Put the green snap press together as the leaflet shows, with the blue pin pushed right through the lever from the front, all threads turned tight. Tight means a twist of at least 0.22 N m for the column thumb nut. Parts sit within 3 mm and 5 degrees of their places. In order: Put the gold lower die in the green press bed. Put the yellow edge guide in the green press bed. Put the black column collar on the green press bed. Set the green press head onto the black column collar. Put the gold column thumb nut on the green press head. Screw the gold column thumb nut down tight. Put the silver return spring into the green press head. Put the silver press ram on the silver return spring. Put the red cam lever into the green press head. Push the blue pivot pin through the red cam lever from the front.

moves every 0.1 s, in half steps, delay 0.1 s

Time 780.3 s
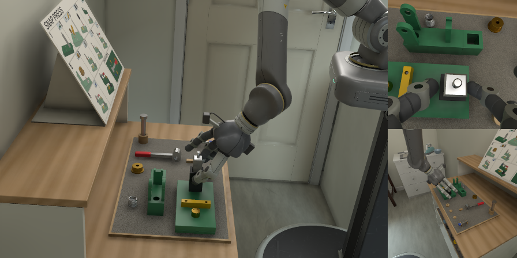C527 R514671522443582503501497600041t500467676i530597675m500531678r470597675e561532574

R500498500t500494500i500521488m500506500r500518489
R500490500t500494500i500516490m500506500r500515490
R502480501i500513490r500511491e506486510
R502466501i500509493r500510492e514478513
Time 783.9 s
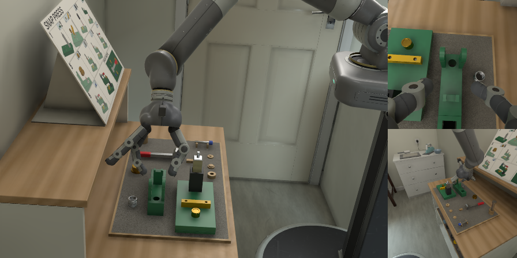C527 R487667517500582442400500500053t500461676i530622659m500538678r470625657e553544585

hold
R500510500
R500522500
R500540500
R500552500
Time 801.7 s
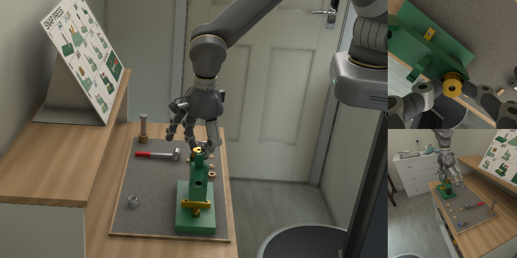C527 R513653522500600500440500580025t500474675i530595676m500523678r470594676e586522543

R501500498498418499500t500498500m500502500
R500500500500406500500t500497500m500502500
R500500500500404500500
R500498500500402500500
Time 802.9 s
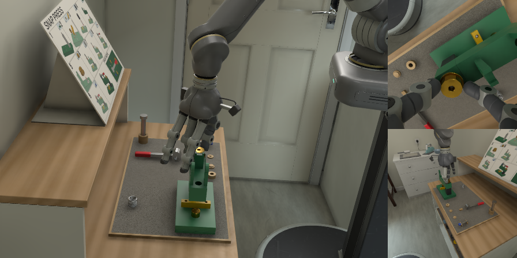C527 R513653521500600500442500419032t500471676i530606671m500526677r470607670e576519561

hold
Ri500502499m500501500r500501499
R500500500500502500500t500504500i500517487m500497501r500517487
R500500500500504500500t500505500
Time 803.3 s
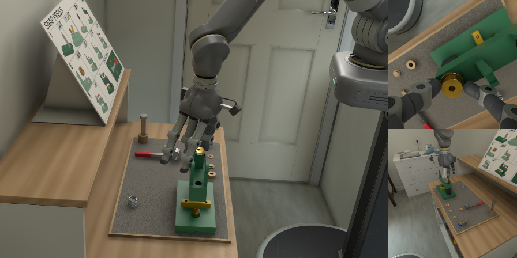C527 R513653522500600500442500419031t500472676i530611667m500527678r470611667e576519561

R500500500500506500500t500505500m500496501
R500500500500506500500t500499500m500495500
R498500499500514500500t500507497i500499501m500489496r500499501e506500487
R498500499500546500500t500514495i500494505m500479492r500493506
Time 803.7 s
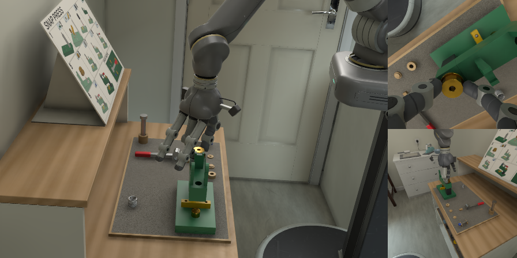C527 R513653522500600500436500423027t500473676i530624657m500523679r470624657e577519560

R500500500500580500500t500521492i500493506m500472487
R500498500500594500500i500492506r500492506
R500498500500596500500i500492506m500472488r500492506
R500498500500596500500t500520493i500492506r500492506
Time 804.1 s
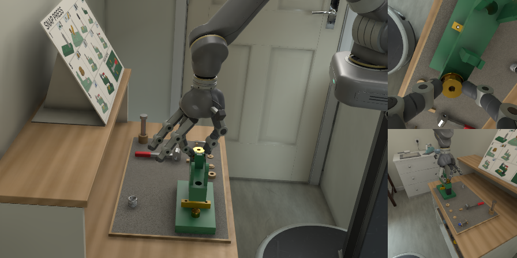C527 R513653522500600500402500480024t500474676i530615664m500522678r470615664e580520554

R502498501500596500500i500492505r500492505
R501498503500596500500i500492505r500492505
R499498502500596500500i500492505r500492505
R501498503500596500500i500492505r500492505
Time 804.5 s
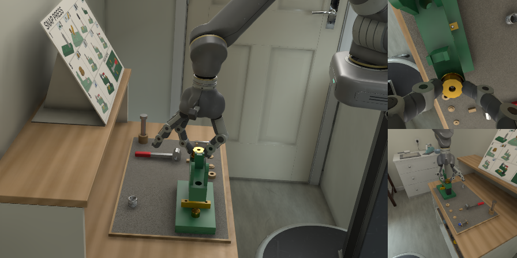C527 R513653522500600500415500552024t500475676i530606670m500523678r470606671e584521547

R501498503500588500500i500492505r500492505
R502498501500554500500i500493504r500494503
hold
hold
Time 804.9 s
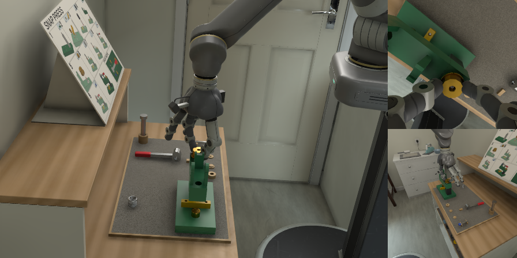C527 R513653522500600500444500583024t500475676i530598675m500523678r470598675e586521543

Ri500499500r500498501
Rt500515495m500478492
R499498502500496500500t500505499m500492498r500499500
R499498502500486500500t500499500i500501500m500501500r500501499
R502498501500454500500t500498500m500502500
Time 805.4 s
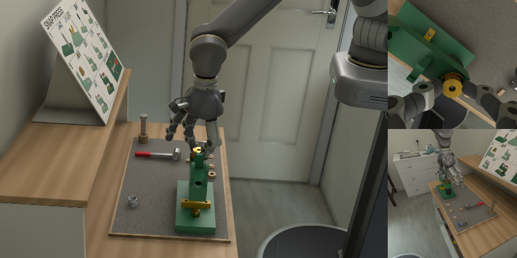C527 R513653522500600500441500581026t500474676i530597676m500523678r470596676e586521544

R500500500500420500500t500497500m500503500
R499500502500404500500t500497499m500502499r500501500
R500500500500402500500
R501498498500404500500i500503498m500502500r500503499
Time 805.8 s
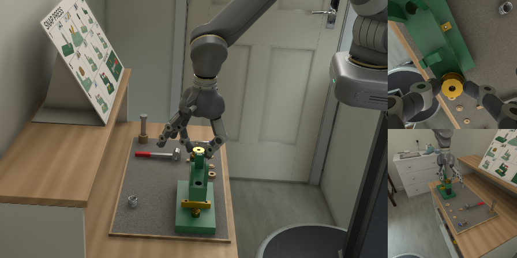C527 R513653522500600500406500533032t500471676i530598676m500526678r470598675e582520550

R500498500500404500500t500499500i500514492r500514492
R500500500500404500500i500520487r500516490
R500500500500404500500i500520486r500516489e484502524
R500500500500404500500r500515489
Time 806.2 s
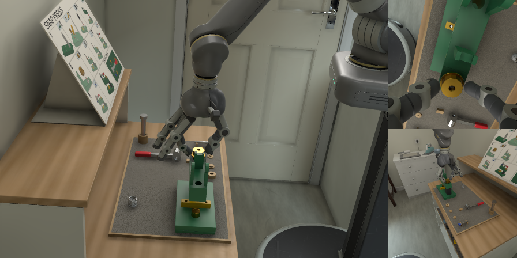C527 R513653522499600500405499468034t500470675i530609669m500528678r470608669e580519556

R501500498500410500500i500509493r500511491
R500500500500444500500i500505496
Ri500503497r500502498
Ri500501499r500505496
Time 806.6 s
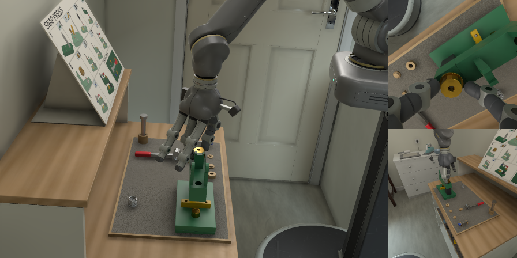C527 R513653522499600500442499418034t500470676i530624658m500528678r470620661e577519561

Ri500503497r500505496
Rt500503500i500504497m500496500
R502500501501502498500t500504500m500495500
R502500501501504498500m500495500
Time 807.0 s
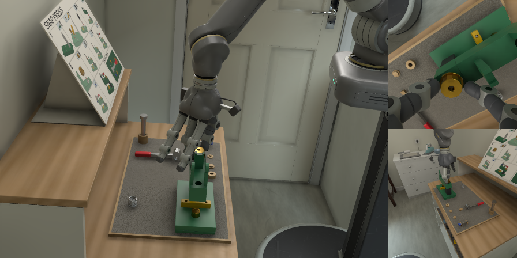C527 R513653522500600500442499419034t500470676i530623659m500527678r470624658e577519561

R500500500500508500500t500501500m500495500
R500500500500514500500t500506499i500498502m500490497r500499500
R499500502500546500500t500513496i500493506m500480492r500496503
R499500502500580500500t500519493m500471487r500493506
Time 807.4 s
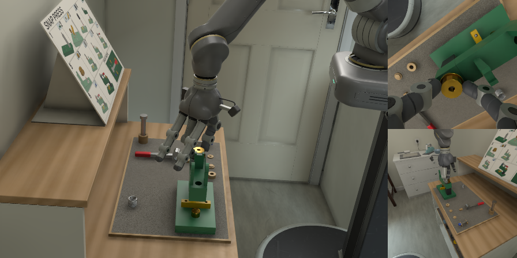C527 R513653521500600500433500426027t500472676i530624658m500523678r470621660e577520559

R499500502500594500500i500492506r500493505
R499498502500596500500t500519493i500492506m500471488r500494504
R501498503500596500500i500492506r500495504
R501498503500596500500i500492505r500492505
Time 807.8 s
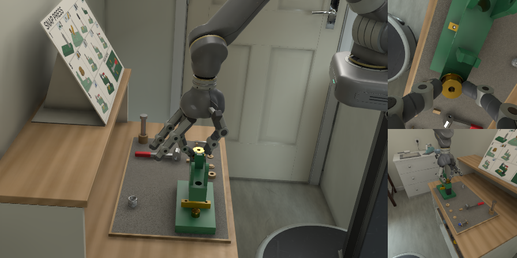C527 R513653522500600500401500489025t500474675i530614666m500523678r470611668e581520553

R501498503500596500500i500492505r500492505
R501498503500596500500i500492505r500495503
R503498504500596500500i500492505r500496502
R503498504501588498500i500493504r500496502
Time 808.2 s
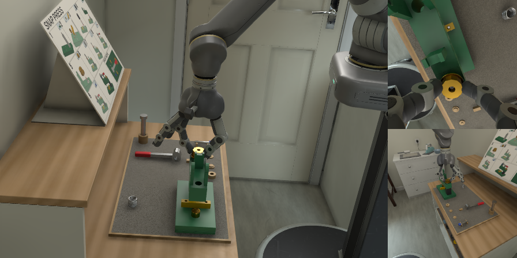C527 R512653522500600499414500552025t500474675i530606671m500523678r470605672e584521548

R502498501501554498500
R502498501500518500500r500496502
hold
Ri500498501r500497501
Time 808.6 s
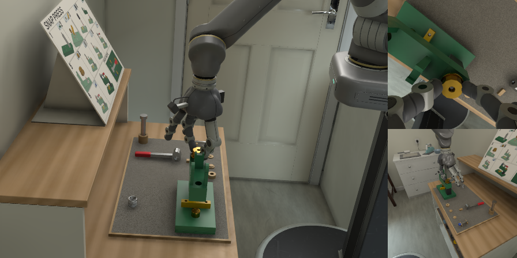C527 R512653522500600499444501583025t500474675i530599675m500523678r470600674e586522543

Rt500514495m500478491
R504498502500494500500t500505499i500499500m500492498r500501500
R504498502500484500500t500499500i500501499m500501500r500502499
R502498501500452500500t500498500m500502500
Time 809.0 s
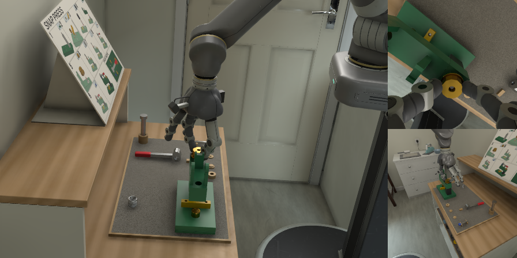C527 R512653522500600499442500581026t500474676i530598675m500524678r470599675e586521544

R502500501500418500500t500497500m500502500e488496521
R500500500500404500500i500501500
R500500500500402500500
R500498500500404500500t500500499
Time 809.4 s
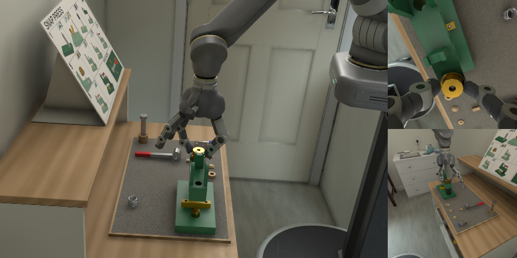C527 R513653522500600500403500524032t500471676i530600674m500526678r470600674e583520550

R500498500500404500500t500501500
R500500500500402500500t500501500i500512493m500502500r500512493
R500500500500404500500t500500501i500514491r500514492
R500500500500404500500t500499500i500514491r500515490
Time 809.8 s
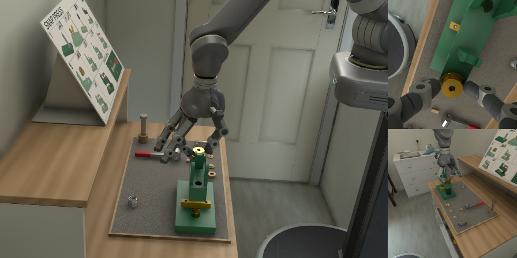C527 R513653522500600500413500451032t500471676i530608670m500527678r470608670e579519557

R501500498500410500500t500499500i500512491r500513491
R500500500500446500500i500509493r500509493
Ri500507494r500506495
Ri500505496r500503497
